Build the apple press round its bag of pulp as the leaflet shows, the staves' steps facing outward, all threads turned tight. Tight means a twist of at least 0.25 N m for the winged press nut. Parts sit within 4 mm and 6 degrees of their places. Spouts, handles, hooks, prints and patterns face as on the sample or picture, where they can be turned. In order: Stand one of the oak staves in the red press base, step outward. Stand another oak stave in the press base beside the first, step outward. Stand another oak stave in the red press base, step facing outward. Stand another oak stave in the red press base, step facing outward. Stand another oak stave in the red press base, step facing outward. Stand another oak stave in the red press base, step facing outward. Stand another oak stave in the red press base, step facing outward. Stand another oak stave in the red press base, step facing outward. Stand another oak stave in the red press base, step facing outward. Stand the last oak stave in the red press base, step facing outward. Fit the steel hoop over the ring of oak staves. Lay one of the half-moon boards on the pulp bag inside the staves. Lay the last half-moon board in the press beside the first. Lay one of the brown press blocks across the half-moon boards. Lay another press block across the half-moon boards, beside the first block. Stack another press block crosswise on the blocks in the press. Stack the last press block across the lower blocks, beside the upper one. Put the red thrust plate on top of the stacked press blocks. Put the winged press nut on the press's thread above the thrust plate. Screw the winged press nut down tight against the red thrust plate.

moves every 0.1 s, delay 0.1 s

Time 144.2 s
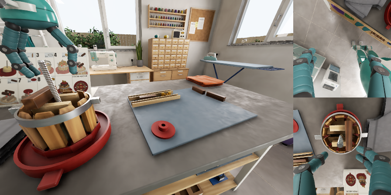C526 R444513316500600500404500472088t500447646i512552648m488552647e518451318 L400474189500600499573500568126t500575645i512426647m488426647e413443121 E458526

R542516537500502499500e540503520
R542518537500502500500e540505518
R542521536500502500500e539509516
R542519537500502500500e538507512
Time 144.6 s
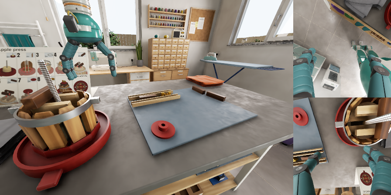C526 R462521332500600500403500475107t500437646i512562647m488561647e536452326 L400474189500600499573500568126t500575645i512426647m488426647e413442121 E458526

R542520537500502500500
R542520537500502500500
R542520536
R542520536500502500500
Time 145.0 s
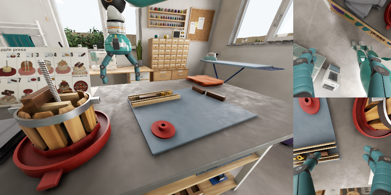C526 R480529347500600500403500477108t500437646i512562647m488561647e551457330 L400474189500600499573500568126t500575645i512426647m488426647e413442121 E458526

R541521536e527507502
R540522535501502500500e523506501
R534522530
R527521523
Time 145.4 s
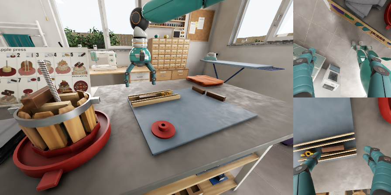C526 R497539362500600500402500480108t500437646i512562647m488561647e562460331 L400474189500600499573500568126t500575645i512426647m488426647e413442121 E458526

R515518513
R506513506
R501507501
hold
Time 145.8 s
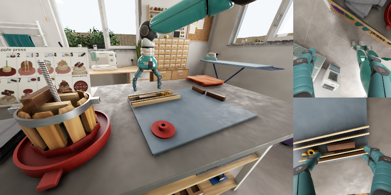C526 R501544366500600500402500480108t500437646i512562647m488561647e563463331 L400474189500600499573501568126t500575645i512426647m488426647e413442121 E458526

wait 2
Rt500501500i500499500m500504500
Rm500512497
hold
Rm500512496
